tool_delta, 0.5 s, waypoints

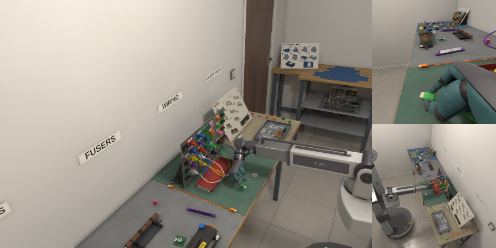R 245 1064 1238, 34 77 -54, -85 0 -53, 0, tips 17 33 122, 17 60 122, 7 33 72, -8 28 66, -17 31 58. Base. Camera 1964, -3 47 88, 100 6 0

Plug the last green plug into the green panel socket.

R498482474485500518501t502510497i500492498m500500498r500501497l501500499 B500500500
